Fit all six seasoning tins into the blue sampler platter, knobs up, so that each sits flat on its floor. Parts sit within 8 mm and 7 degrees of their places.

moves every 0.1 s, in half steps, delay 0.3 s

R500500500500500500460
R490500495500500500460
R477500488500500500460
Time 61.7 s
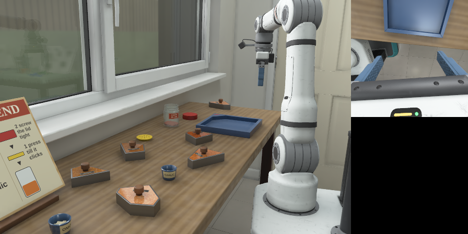C515 R589555586500600500527500596110e589492493

R452500475500504500460
R428500461500510500460
R412498452500514500460
R403498448500516500466
R402500447498518501500
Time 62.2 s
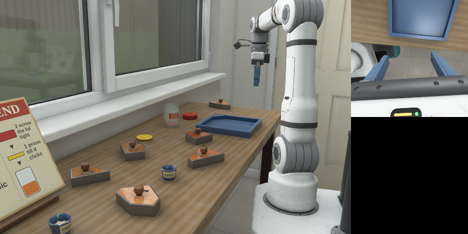C515 R582555582500600500529500596081e589492491

R399500446498520501500
R399498446500520500500
R399500446501520502500
R399500446500520503500
R399500446498520501500
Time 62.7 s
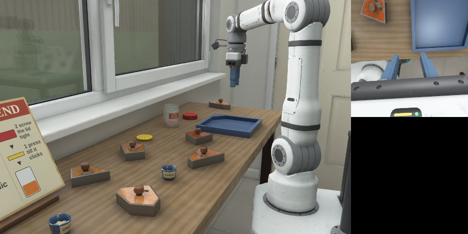C515 R556555569501600500544499590042e588491482

R399500446498518501500
R399500446498518501500
R399498446498520501500
R398500448498520501500
R397500446500520503500
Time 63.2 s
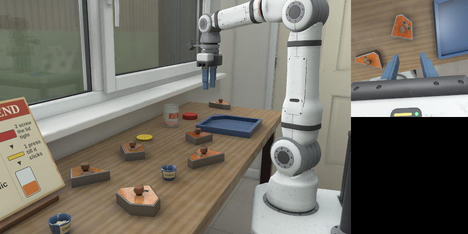C515 R529555554500600501559499581042e587491481

R399500446500520503500
R399500446498520501500
R398500448500520500500
R398504448500520500500
R399510446498518501500
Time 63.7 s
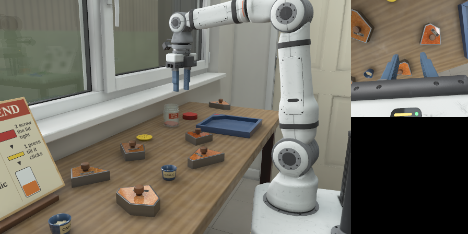C515 R503555540500600500573500568042e580492486

R402522449498518501500
R405536450500520503500
R414554455500520503500
R425570461498520501500
R443586473498518501500
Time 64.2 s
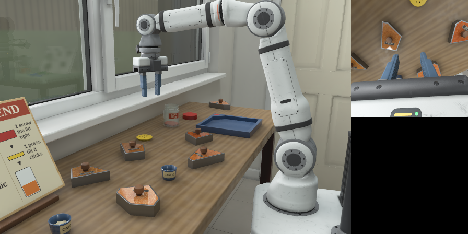C515 R479557527501600500583499556042e563495490

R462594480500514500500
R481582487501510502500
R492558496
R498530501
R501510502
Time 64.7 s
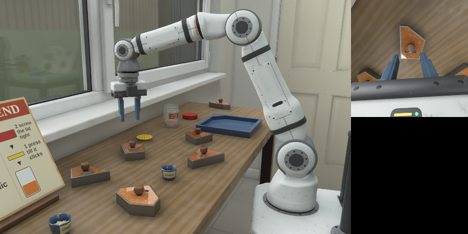C515 R460579518500600500591499541042e548501491

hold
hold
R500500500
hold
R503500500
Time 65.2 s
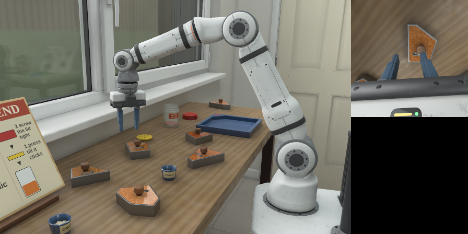C515 R460585518500600501592500540042e546502491

R512500505
R523500512
R538506517
R544514521497500500500
R535526517
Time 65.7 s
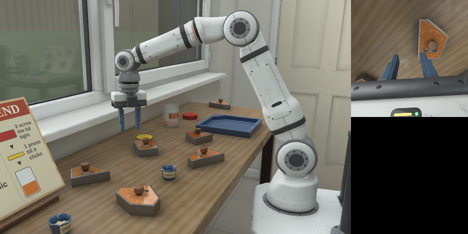C515 R461585518500600501592500540042e547502491

R522536510
R511538504
R505536503
R504534502
R501530502
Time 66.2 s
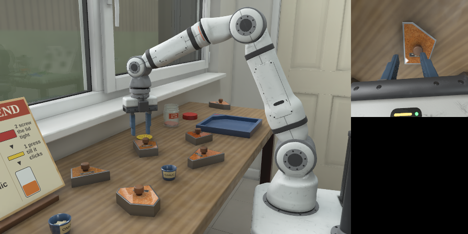C515 R470592522500600499592501540042e551500492

R503532500
R503536500
hold
hold
R501530502
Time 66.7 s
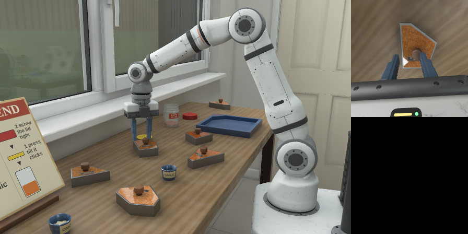C515 R470595522499600501592500539041e550500493

R503524500
R504512502
R507502505
R513504510
R516510513
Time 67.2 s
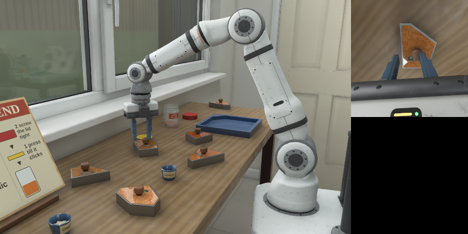C515 R470595522500600501592500540041e550500493

R513522510
R508538506
R504550502
R503560500
R503568500
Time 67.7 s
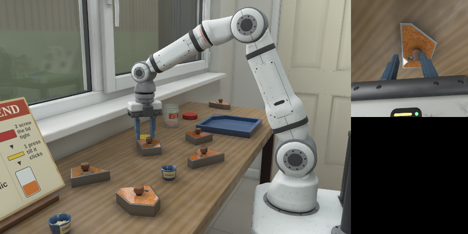C515 R473595525499600500592500539042e552499493

R494504502500500500500
hold
hold
R503504497497500503500
hold
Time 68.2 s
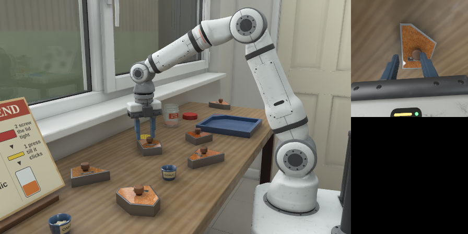C515 R473595525502600503592497539042e551500493

R500504500
R500498500
R500492500500500503500
R503478503
R508472504498500501500
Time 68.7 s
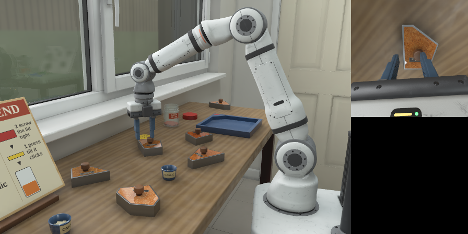C515 R473595525500600502592499539042e552500493

R515486508496500501500
R520506512
R518522509
R508530504
R504532502
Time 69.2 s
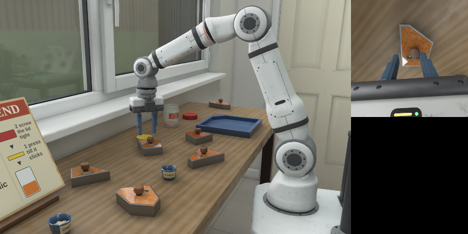C515 R475592527499600500592501539042e555498493

R501530502
R500522500
R500516500
hold
hold
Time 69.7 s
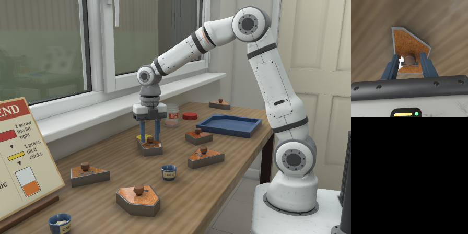C515 R477599528499600499592501539042e554499494

R500498500500500500470
hold
R500500500
hold
hold
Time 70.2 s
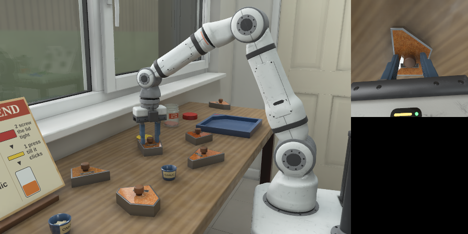C515 R477600528499600499592501539041e553499494

hold
hold
R500490500
R500476500
R505452503
R515428508
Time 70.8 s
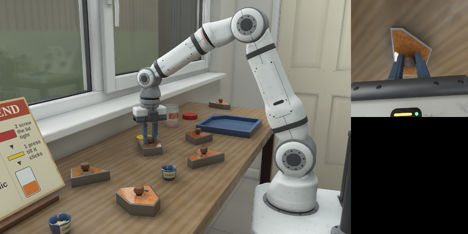C515 R477600528499600499592501539023e553499494

R538426523500496500500
R566448541500488500500
R585474554500480500500
R592488559499476498500
R593494557500474497500
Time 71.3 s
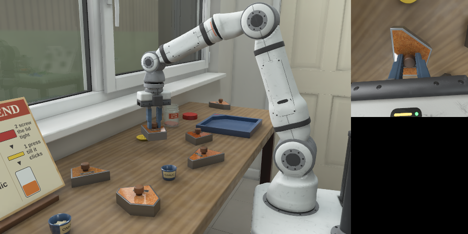C515 R482586531499600499591501542023e560496492

R593500557502474499500
R595500559502474499500
R595500559500474500500
R593502560500474500500
R595502559502474499500
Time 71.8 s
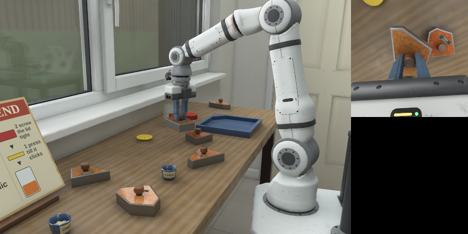C515 R507584546499600499580501561023e573493491

R593502560502472499500
R592500559502472499500
R593502560502474499500
R595502559502474499500
R595506559500474500500
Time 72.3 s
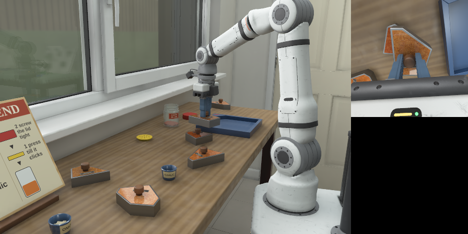C515 R532584562499600499562502578023e581492490

R593510560500474500500
R588520557502478499500
R580530550502484499500
R557536536502490499500
R527536519
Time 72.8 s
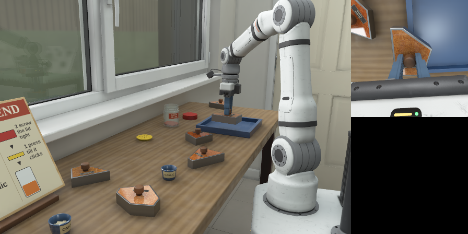C515 R557586577499600499542502591023e584492495

R507526505
R500512500
hold
hold
R500500500
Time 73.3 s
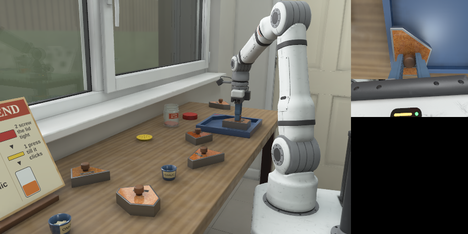C515 R566594583499600500537501593023e584494502

R500504500
R500508500502502499500
R500510500
R500508497
R500508497
R500508497
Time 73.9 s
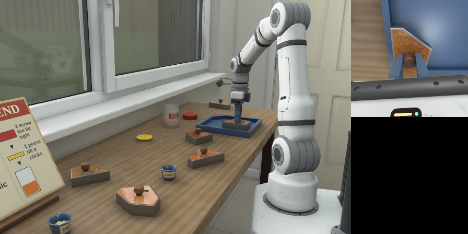C515 R566595583500600500538500593023e584494502

R500510497
R500508497
R502504499
hold
hold
